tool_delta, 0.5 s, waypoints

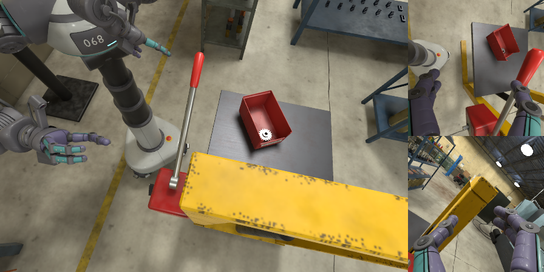R -162 299 110, 97 -13 -21, -23 -73 -64, 40, tips 0 -26 96, 8 25 96, -8 25 97. L -118 391 397, 39 88 26, 90 -30 -32, 80, tips 0 46 96, 8 -45 97, -8 -45 97. Camera 1022, 3 92 40, 100 -3 0

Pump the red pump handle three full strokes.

done
